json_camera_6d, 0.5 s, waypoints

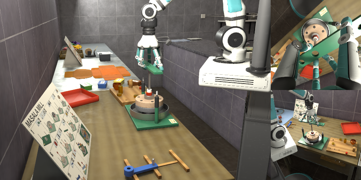R 64 -116 1236, 1 95 30, -97 7 -21, 38, tips 0 -28 146, 100 -33 140, 16 21 146, -15 22 146, -90 -30 144. Base. Camera 1375, -1 -95 -30
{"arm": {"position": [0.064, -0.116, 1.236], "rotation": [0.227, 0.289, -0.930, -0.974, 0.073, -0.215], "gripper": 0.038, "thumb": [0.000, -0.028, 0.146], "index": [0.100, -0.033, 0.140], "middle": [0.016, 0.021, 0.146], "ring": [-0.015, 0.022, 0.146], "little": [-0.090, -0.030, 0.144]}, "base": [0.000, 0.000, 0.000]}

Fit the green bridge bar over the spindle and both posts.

{"arm": {"position": [0.066, -0.061, 1.254], "rotation": [0.227, 0.288, -0.930, -0.974, 0.086, -0.211], "gripper": 0.023, "thumb": [0.000, -0.001, 0.131], "index": [0.100, -0.032, 0.141], "middle": [0.012, -0.001, 0.136], "ring": [-0.013, -0.002, 0.135], "little": [-0.089, -0.029, 0.145]}, "base": [0.000, 0.000, 0.000]}
